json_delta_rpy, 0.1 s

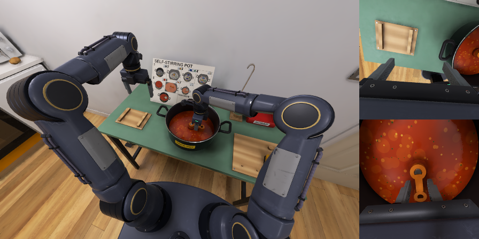R 471 17 66, 0 0 -100, 100 -10 0, 36. L 484 326 231, 0 0 -100, 0 -100 0, 110. Base. Camera 48 19 611, 62 15 -77, 23 -97 0

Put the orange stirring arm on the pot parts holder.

{"right": {"grip": 0.06}}
